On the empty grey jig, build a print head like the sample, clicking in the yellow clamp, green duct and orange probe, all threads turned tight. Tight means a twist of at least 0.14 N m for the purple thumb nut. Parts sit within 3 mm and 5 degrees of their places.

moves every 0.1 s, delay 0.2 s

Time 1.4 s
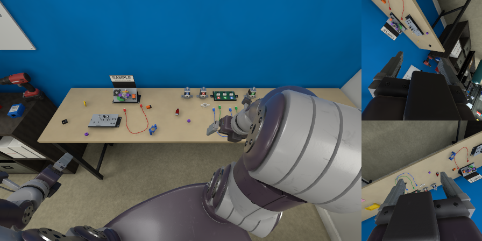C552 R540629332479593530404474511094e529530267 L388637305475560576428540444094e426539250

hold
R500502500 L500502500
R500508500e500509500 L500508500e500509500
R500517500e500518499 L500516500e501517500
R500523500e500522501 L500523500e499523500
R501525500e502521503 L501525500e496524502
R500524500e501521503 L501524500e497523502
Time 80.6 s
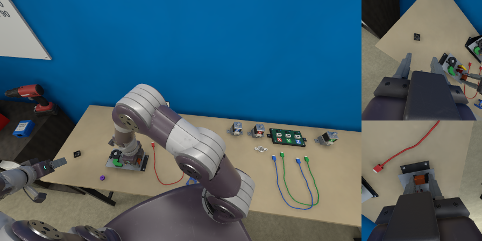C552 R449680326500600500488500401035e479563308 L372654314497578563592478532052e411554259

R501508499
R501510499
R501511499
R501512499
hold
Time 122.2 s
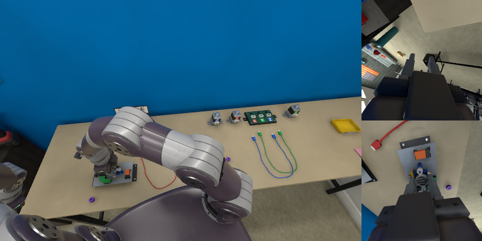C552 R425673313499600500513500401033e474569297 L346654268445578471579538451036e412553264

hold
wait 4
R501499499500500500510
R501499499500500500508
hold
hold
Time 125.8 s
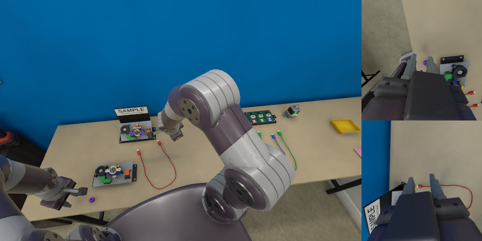C552 R501659357514590540557526422041e515549302 L393673283488599498503502600029e421553265

R563492533502495479500 L519520505502475493500
R561492531500495479500 L510515502501486496500
R556493527498497482500 L504508500500494498500
R548493523497499487500
R535494517498500491500
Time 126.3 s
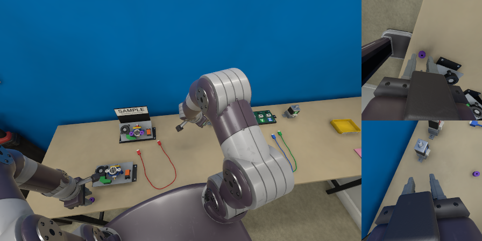C552 R533656374539581544570504429041e523553310 L402682285500600499465500594029e416558271

R522495510499500494500 L501499499501500500500
R510497504
hold
hold
hold
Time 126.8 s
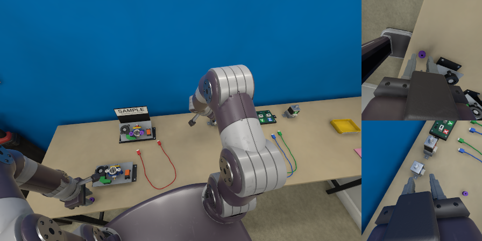C552 R544655379546578542571496429041e525554314 L402682285500600500464500593029e416558271

hold
R501499499
L501499499
L501499500
L501499500
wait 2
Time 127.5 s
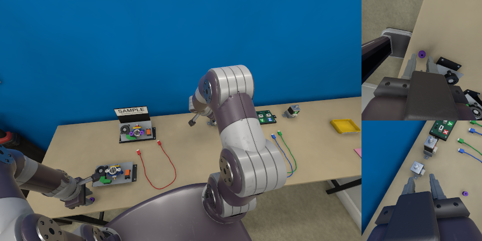C552 R544655379546578542571496429041e525554314 L402682286500600500465500594029e416558271

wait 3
L500505499
L499510498
L499512499500501500500
L500512499
L501510499500500500500
L501508499
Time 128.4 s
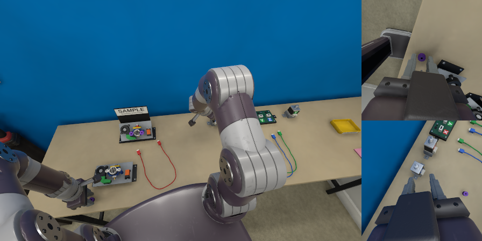C552 R544655379546578542571496429041e525554314 L402688285500600500465500594029e413563274

L500504499
hold
hold
hold
L501500499500500500470
hold
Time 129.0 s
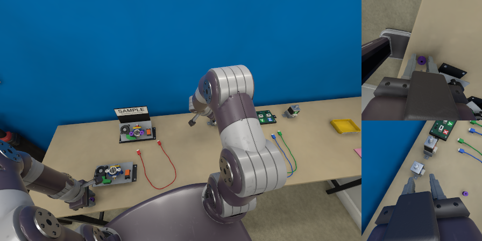C552 R544655379546578542571496429041e525554314 L402689286500600500465500594029e412565275

hold
hold
L501495499
L501487500500498500500
L503478504500489500500
R501499499 L507469512500475500500
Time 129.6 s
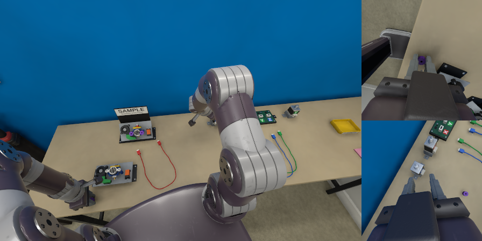C552 R544655379546578542571496429041e525554314 L402688285500600500465500594020e414563274

L511467520500465500500
L515470526500459499500e524483497
Re499498503 L517475530500456499500e513493497
L518479532500455500500
L519483533500458500500
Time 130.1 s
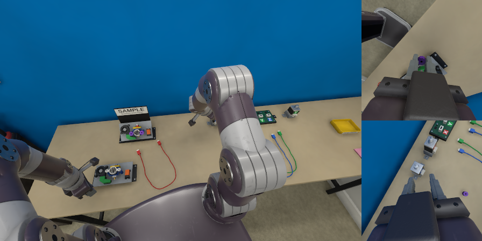C552 R544654379546578542571496429041e525553315 L408671297500600500415500552020e425552272

L519488532500462499500
L516494526500470499500
L511502517501482500500
L506505508501492500500
L502502502
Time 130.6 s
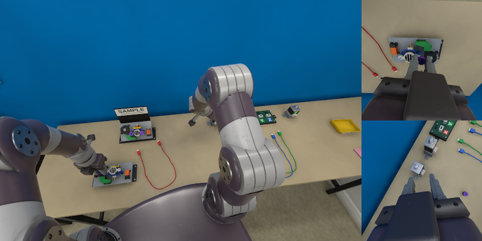C552 R544655379546578542571496429041e525553315 L416667312500600499400500493020e431552277

L500500500500499500500
L500499499
hold
hold
hold
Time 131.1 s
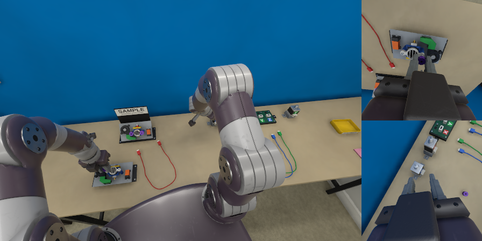C552 R544655379546578542571496429041e525553315 L417668313500600500400500491020e431553278

hold
hold
L500500498
L500502497501500500500
L500503497
L500503498
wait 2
L500500499
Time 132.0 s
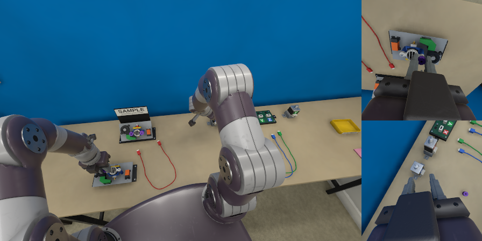C552 R544655379546578542571496429041e525553315 L417669312500600500400500491020e430553278

L500502499
L500503499
L500502499
L500499499
hold
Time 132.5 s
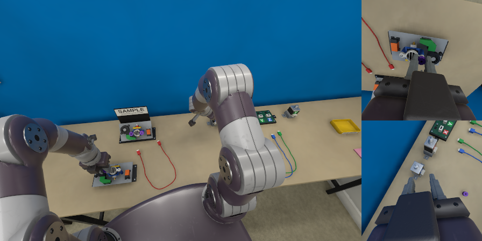C552 R544655379546578542571496429041e525554315 L417670312500600500400500491020e430554279

hold
hold
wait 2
L500499499501523501508
L500499499501546501500
L500499499500553500500
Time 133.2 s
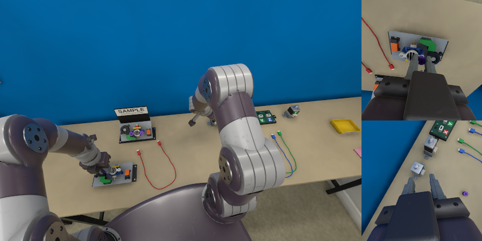C552 R544655379546578542571496429041e525553315 L417670312500600501400500505021e430554278

L500500499500553500500
L500500499500554500500
L500500499500554500500
L500500499500554500500
L500500499500555500500
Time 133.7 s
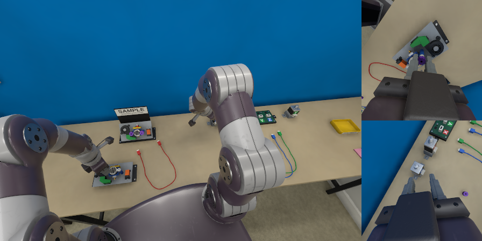C552 R544655379546578542571496429041e525553315 L417670312500600501443499582021e430553279

L500500499500554500500
L500500499500554501500
L500500499500554501500
L500500499500554500500
L500500499500554500500
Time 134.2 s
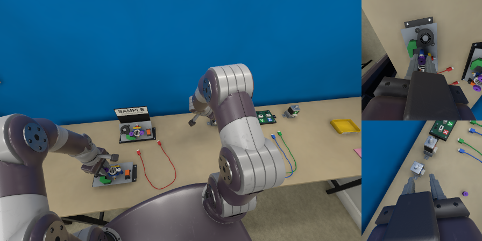C552 R544655379546578542571496429041e525553315 L417670312499600501551500586021e430553279

L500500499500554500500
L500500499500554500500
L500500499500554500500
L500500499500554500500
L500500499500554501500
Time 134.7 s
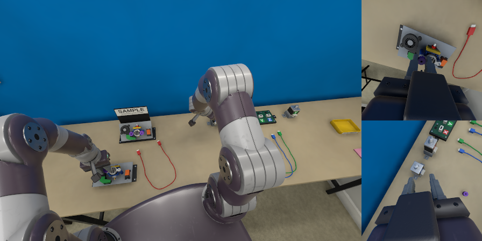C552 R544655379546578542571496429041e525553315 L417670312500600501599500511021e430553279

L500500499500554501500
L500500499500555500500
L500500499500554500500
L499500499500554500500
L499500499500554500500
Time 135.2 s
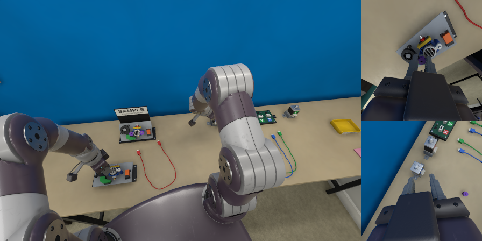C552 R544655379546578542571496429041e525553315 L417670312500600500552501415021e430553279

L499500499501553500500
L499500499501554500500
L499500499500554501500
L499500499500554501500
L499500499501550500500
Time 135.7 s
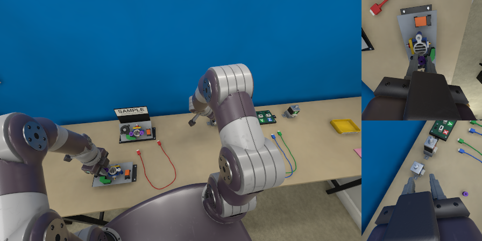C552 R544655379546578542571496429041e525554315 L417670312500600500463500407021e430553280

L500500499501531500500
L500500499500511500500
L500500499500502500500
hold
L500500499500500500510
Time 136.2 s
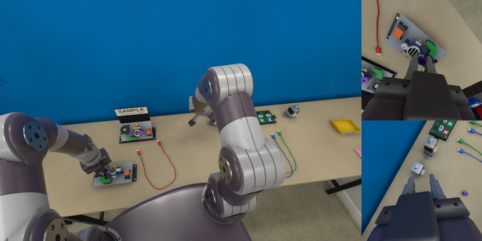C552 R544655379546578542571496429041e525553315 L417670312500600500418500443021e430553280

L500499499500500500508
hold
L500499499
L500499499500496500500
L500499499500477500500
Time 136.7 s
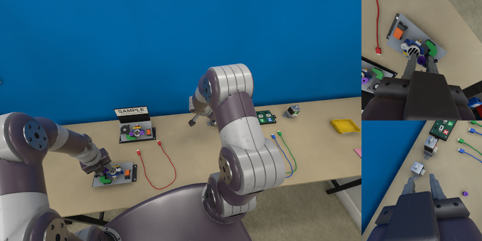C552 R544655379546578542571496429041e525553315 L417670312500600500417500444029e430553280

L500499499500456500500
L500500499500447500500
L500500499500445500500
L500499499500445500500e502501498
L500499499500445500500
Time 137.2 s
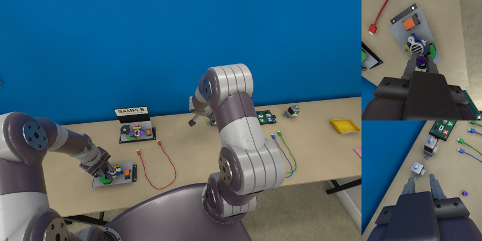C552 R544655379546578542571496429041e525553315 L417670312500600500469500405029e430553280

L500499499500445500500
L500499499500445500500
L501500499500445500500
L501499499500445500500
L500499499500446500500
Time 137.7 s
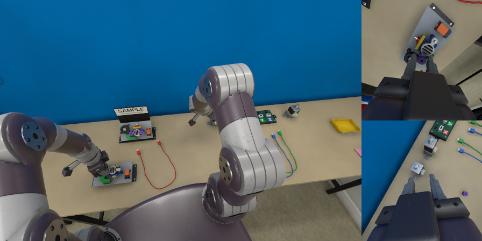C552 R544654379546578542571496429041e525553314 L417669312500600501568501426029e430553279

L500499499500446500500
L500499499500445500500
L500500499500445499500
L500500499500445499500
L500499500500445500500
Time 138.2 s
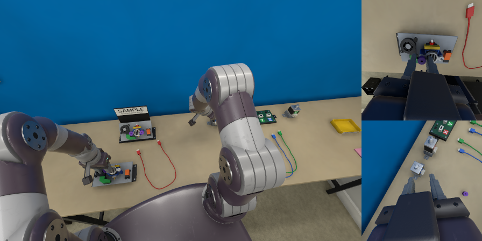C552 R544654379546578542571496429041e525553314 L417669312499600501598501521029e430553279

L500499499500445500500
L501499499500445500500
L501499499500445500500
L500499499500446500500
L500500499500446500500
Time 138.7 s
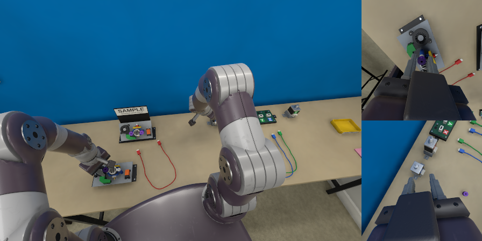C552 R544654379546578542571496429041e525553314 L417669312500600500531500595029e430552280

L500500499500445500500
L500499499501445500500
L500499499501445500500
L500499499500445500500
L500499499500446500500
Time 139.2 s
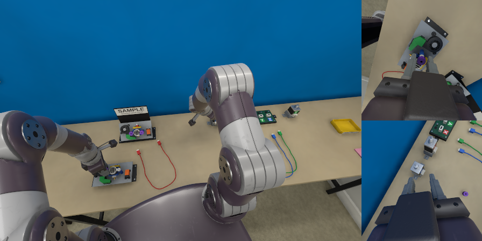C552 R544654379546578542571496429041e525553314 L417669312500600501433499574029e430552280

L500499499500446500500
L500499499500449500500
L501500499500468500500
L501500499500489500500
L500499499
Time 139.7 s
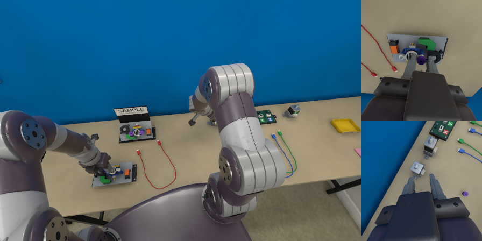C552 R544654379546578542571496429041e525553314 L417669312500600501401500487029e430552280

hold
hold
hold
L500500499500523500490
L500500499500546500500
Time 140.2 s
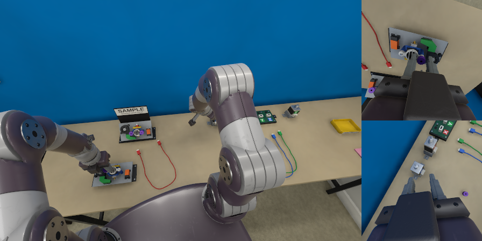C552 R544654379546578542571496429041e525553314 L417669312500600501402500483029e430552280

L500499499500555500500
L500499499500555500500
L500499499501555500500
L500499499501555500500
L500499499500555500500
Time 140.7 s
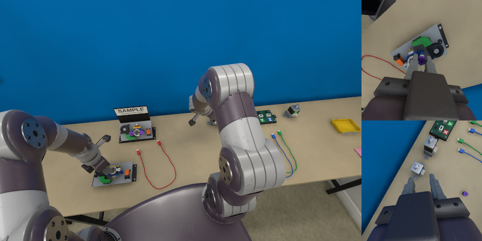C552 R544654379546578542571496429041e525553314 L417669312500600501438499579021e430552280

L500499499500555500500
L500499499500555500500
L500499499500555501500
L500499499500555500500
L500499499500555500500
